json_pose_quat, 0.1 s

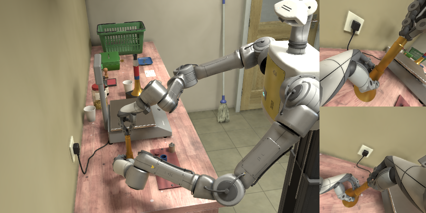R 716 27 215, 9 -1 -100, 97 -23 9, 0, tips 17 44 134, 26 53 135, 6 51 133, -11 44 68. L 721 29 66, -21 -87 -45, -97 23 0, 28, tips 14 -24 134, 25 -67 136, 7 -71 135, -11 -70 131. Base. Camera 526 1116 941, 4 -87 -49, -100 -2 -4
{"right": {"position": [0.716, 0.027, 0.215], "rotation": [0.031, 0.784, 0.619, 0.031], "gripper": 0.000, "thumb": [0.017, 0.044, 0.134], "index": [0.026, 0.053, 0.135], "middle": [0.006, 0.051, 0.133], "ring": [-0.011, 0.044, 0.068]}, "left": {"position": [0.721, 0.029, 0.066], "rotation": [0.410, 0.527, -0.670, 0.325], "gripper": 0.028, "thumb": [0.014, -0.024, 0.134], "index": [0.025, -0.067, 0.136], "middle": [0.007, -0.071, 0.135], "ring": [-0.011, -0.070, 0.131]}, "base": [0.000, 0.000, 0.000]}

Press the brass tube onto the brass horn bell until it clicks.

{"right": {"position": [0.715, 0.027, 0.198], "rotation": [0.027, 0.784, 0.620, 0.022], "thumb": [0.019, 0.061, 0.128], "index": [0.023, 0.045, 0.132], "middle": [0.006, 0.044, 0.131], "ring": [-0.011, 0.044, 0.066]}, "left": {"position": [0.723, 0.029, 0.065], "rotation": [0.412, 0.526, -0.669, 0.325], "gripper": 0.014, "thumb": [0.012, -0.042, 0.130], "index": [0.023, -0.055, 0.132], "middle": [0.006, -0.067, 0.133], "ring": [-0.011, -0.069, 0.131]}}
